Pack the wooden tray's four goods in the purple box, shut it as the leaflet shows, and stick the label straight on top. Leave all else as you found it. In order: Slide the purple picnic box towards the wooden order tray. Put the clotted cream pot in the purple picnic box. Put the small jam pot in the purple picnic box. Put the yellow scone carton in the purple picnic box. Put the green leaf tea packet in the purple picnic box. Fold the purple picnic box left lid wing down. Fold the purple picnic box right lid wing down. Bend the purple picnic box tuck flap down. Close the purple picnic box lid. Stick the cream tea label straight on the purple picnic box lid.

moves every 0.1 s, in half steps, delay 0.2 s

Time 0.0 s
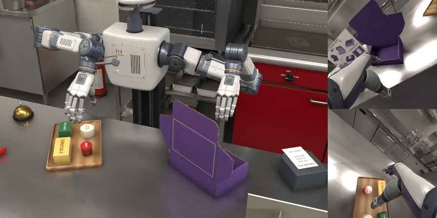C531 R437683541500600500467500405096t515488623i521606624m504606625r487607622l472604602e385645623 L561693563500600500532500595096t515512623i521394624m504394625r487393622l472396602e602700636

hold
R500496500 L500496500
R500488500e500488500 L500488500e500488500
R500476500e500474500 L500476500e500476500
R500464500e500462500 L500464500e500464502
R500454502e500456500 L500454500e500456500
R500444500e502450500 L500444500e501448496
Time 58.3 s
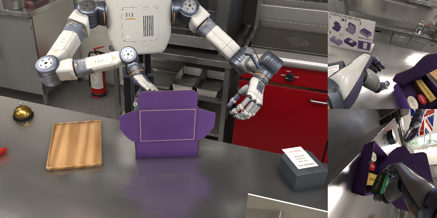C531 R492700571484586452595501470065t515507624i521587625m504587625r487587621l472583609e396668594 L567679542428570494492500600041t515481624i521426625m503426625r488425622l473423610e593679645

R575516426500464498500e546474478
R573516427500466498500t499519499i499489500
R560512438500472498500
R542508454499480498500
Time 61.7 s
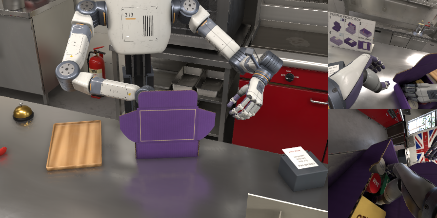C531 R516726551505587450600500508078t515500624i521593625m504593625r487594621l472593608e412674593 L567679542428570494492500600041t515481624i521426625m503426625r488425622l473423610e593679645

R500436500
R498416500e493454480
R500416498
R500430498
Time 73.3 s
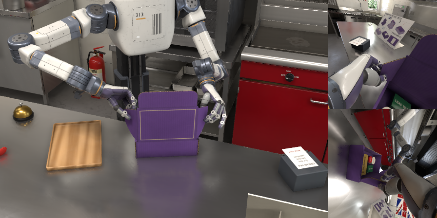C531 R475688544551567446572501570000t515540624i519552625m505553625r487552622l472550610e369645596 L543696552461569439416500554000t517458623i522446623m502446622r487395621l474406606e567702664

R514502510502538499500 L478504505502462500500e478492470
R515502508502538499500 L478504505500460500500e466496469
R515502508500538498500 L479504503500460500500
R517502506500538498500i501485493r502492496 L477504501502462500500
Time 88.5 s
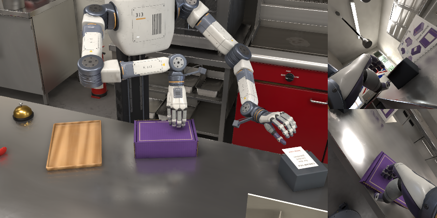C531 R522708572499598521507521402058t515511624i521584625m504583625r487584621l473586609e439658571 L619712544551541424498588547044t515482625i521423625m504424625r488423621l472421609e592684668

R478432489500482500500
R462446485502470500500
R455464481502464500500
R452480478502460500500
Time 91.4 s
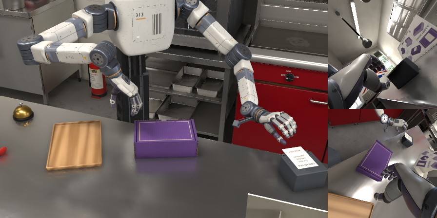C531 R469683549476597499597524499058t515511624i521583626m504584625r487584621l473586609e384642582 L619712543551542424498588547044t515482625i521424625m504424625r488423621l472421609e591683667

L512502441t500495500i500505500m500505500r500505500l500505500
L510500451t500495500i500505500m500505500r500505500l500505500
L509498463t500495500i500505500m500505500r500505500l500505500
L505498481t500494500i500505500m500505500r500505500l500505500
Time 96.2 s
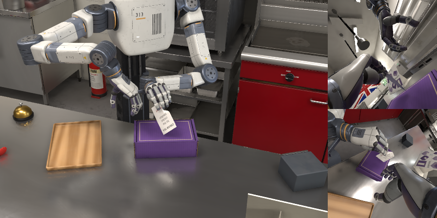C531 R469683549476597499597524499058t515511624i521583626m504584625r487584621l473586609e384641582 L502690561539537416506590543000t515452622i524448625m505450625r488453622l472451610e553704660

R500500500 L500474498
L500468500
L500472500t502491496i496515493m500505497
L500482500
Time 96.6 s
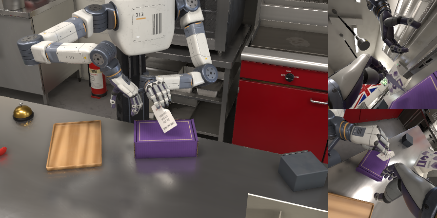C531 R469683549476597499597524499058t515511624i521583626m504584625r487584621l473586609e384641582 L502686561539537416506590543000t515452622i524448625m505450625r488453622l472451610e553703659

L500494500
hold
hold
Lt501495499i497508497m500502499
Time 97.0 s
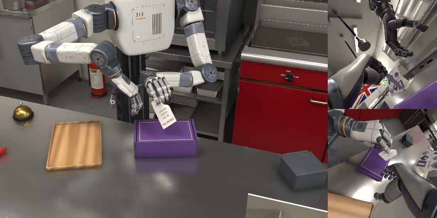C531 R469683549476597499597524499058t515511624i521583626m504584625r487584621l473586609e384641582 L502683561539537416506590543000t515452622i524448625m504451624r488453622l472451610e553703658

Lt501500500i500499500m500500501
Lt500502500i500498500m500498500r500498500l500498500
Lt500504500i501497500m500496500r500496500l500496500
hold
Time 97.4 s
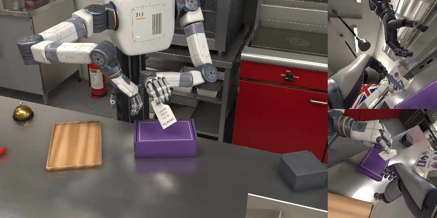C531 R469683549476597499597524499058t515511624i521583626m504584625r487584621l473586609e384641582 L502683561539537416506590543000t516452623i525446626m504450625r488453622l472451610e553703658

Lm500498500
Lt499502500
hold
hold
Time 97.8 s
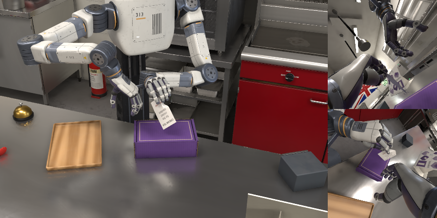C531 R469683549476597499597524499058t515511624i521583626m504584625r487584621l473586609e384641582 L502683561539537416506590543000t516456623i525444626m504446625r488449622l472447610e553703658

hold
hold
Lm500493500r501494500l500495500
Lm500494500l499493501
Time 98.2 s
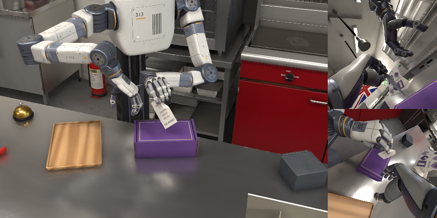C531 R469683549476597499597524499058t515511624i521583626m504584625r487584621l473586609e384641582 L502683561539537416506590543000t515457623i525444626m504446625r487449622l472447610e553703658

Lm501493500r502493500l498489502
Lm500488504r501488504l499489501
Lm500488504r501488503l499489501
Lm500488504r500488503l500488500
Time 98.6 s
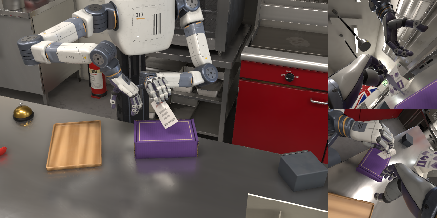C531 R469683549476597499597524499058t515511624i521583626m504584625r487584621l473586609e384641582 L502683561539537416506590543000t515457623i525444626m505439625r489442622l471437611e553703658

Lm500489502r500487502l501488499
Lm500490501r499487501l501488499
Lm500491500r499487501l502488498
Lm500491500r499488500l502488497
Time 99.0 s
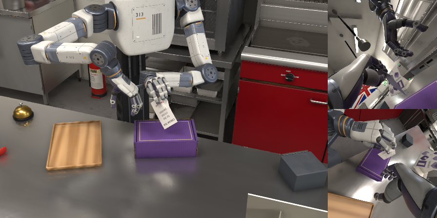C531 R469683549476597499597524499058t515511624i521583626m504584625r487584621l473586609e384641582 L502683561539537416506590543009t515457622i525444626m504423630r489424626l472422611e553703658

Lm500491499r500488499l502489496
Lm500491499r500490498l500489496
Lm500491499r500491498l499490496
L500500500497498503500m500491498r499491498l499493497
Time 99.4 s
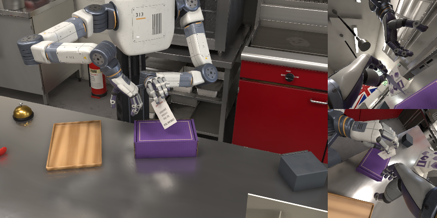C531 R469683549476597499597524499058t515511624i521583626m504584625r487584621l473586609e384641582 L502683561539537416506590543014t515457622i525444626m504412629r488409626l474407607e553703658

L500502500495496511500m500491498r499491497l499494497
L500504500491494519500m500491498r499491497
L500504500487490528500m500492498
L502504500484486533500e463510499
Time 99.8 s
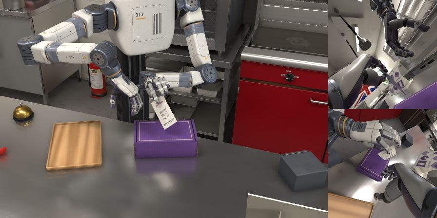C531 R469683549476597499597524499058t515511624i521583626m504584625r487584621l473586609e384641582 L502684561539537416501591541020t515457622i525444626m504400627r488397623l472397603e551704659

L500506502485486536500e472500487
L500506502485486536500e484486473
L500504500484486533500e488478466
L502504500484486533500e488478464
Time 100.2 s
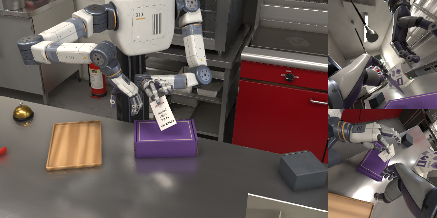C531 R469683549476597499597524499058t515511624i521583626m504584625r487584621l473586609e384641582 L502685561537537415476592530023t515457622i525444626m504394625r487393622l472396602e545704656

L500504500485486536500e486478466
L502504500485486536500e480482473
L500504502486486534500e476484478
L500506502486486534500e473488483
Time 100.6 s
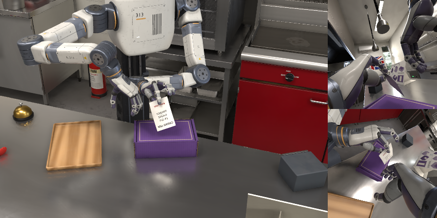C531 R469683549476597499597524499058t515511624i521583626m504584625r487584621l473586609e384642582 L502686561536536414451586516023t515457622i525444626m504394625r487393622l472396602e542700650

L500506502485486536500
L502504500486488532500
L500504502490490524500e478500497
L500502500494494515500
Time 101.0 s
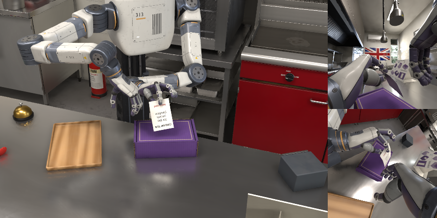C531 R469683549476597499597524499058t515511624i521583626m504584625r487584621l473586609e384641582 L502687561536536414429571500023t515457622i525444626m504394625r487393622l472396602e536699648

L500500500496498507500
hold
L500500500
hold
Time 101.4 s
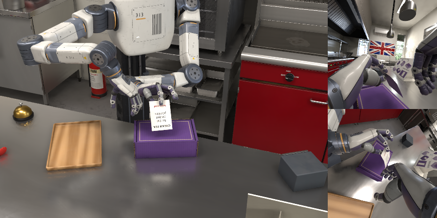C531 R469683549476597499597524499058t515511624i521583626m504584625r487584621l473586609e384642582 L502687561535535413424565496023t515457622i525444626m504394625r487393622l472396602e534699647

hold
hold
hold
L502510500499502504500
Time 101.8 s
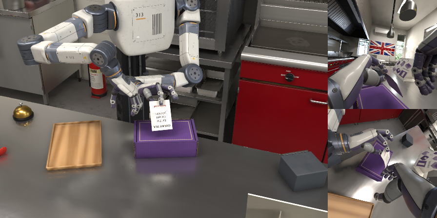C531 R469683549476597499597524499058t515511624i521583626m504584625r487584621l473586609e384642582 L502687561535535413425565496023t515457622i525444626m504394625r487393622l472396602e534699647

L502518500497502505500
L504526501496502507500
L502528500496504507500e504506507
L502534500e504506507
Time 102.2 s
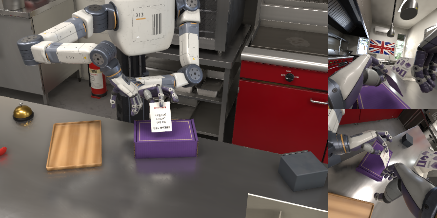C531 R469683549476597499597524499058t515511624i521583626m504584625r487584621l473586609e384642582 L502690561533535412422563495023t515457622i525444626m504394625r487393622l472396602e534700649

L500538502e500506508
L499540506
R502502500 L500538510
R516518502 L499536514500500502500
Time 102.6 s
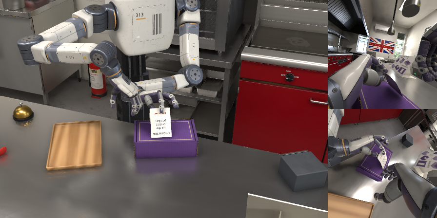C531 R469683549476597499597524499058t515511624i521583626m504584625r487584621l473586609e384641582 L502698562531535412421561496023t515457622i525444626m504394625r487393622l472396602e535701651

R534536504 L498536516e502506509
R554556505e538516478 L501536515e505504505
R568564506 L502532511e502504507
R580560509500498500500 L501520506
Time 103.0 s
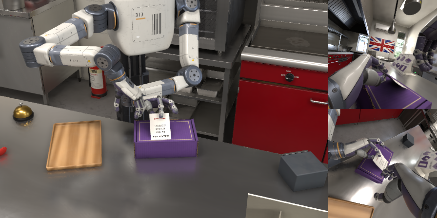C531 R477692550476597499597524499058t515511624i521583626m504584626r487584621l473586609e388644580 L502706565531534411421561496023t515457622i525444626m504394625r487393622l472396602e535703653

R583548514
R570532515 L500502502
R551518512
R525510506
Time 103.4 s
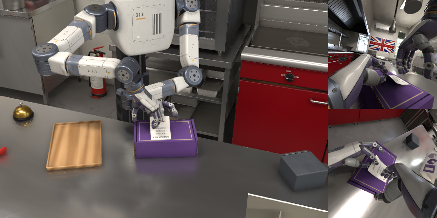C531 R491700553476597499597524500058t515511624i521583626m504584625r487584621l473586609e401649574 L502707566531535411421561496023t515457622i525444626m504394625r487393622l472396602e535704654

R508504502
hold
hold
hold
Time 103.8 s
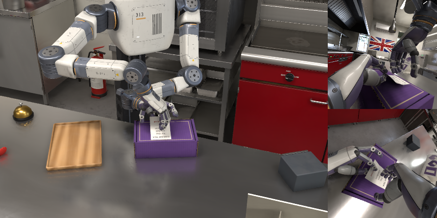C531 R494701553476597499597524500058t515511624i521583626m504584625r487584621l473586609e404650573 L502708566531535411421561496023t515457622i525444626m504394625r487393622l472396602e535704654

L501504502
R500502500 L501508504
R500516502 L499512506500502500500
R499532504500502500500 L499510506
